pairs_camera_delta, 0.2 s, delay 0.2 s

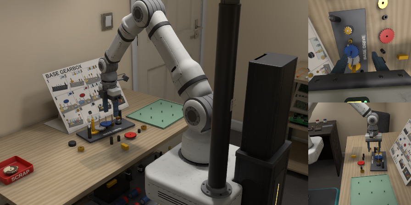R -198 42 1623, 1 93 37, 69 27 -68, 63. Base. Camera 1511, 0 -93 -37

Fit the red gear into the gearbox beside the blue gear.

position x=+72 y=+30 z=-34 rotation rx=-0.1 ry=+0.1 rz=-0.1 | base forward=+0 left=+0 turn_left=+0.0
